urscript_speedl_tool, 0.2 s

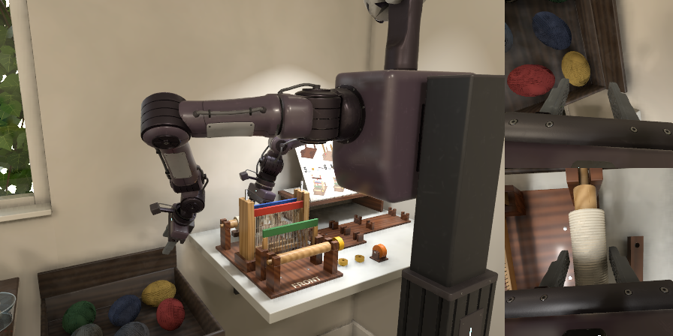R -4 446 1209, -33 94 -10, -49 -8 87, 55. L -265 463 1064, -48 79 38, -15 -50 85, 54. Base. Camera 537, 0 21 98, 100 0 0

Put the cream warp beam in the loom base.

speedl(in_tool([0.000, 0.000, 0.000, 0.00, 0.00, 0.00]), a=5) # right
rq_move(116) # right
speedl(in_tool([0.000, 0.000, 0.000, 0.00, 0.00, 0.00]), a=5) # left
rq_move(151) # left
set_base([0.000, 0.000, 0.00])
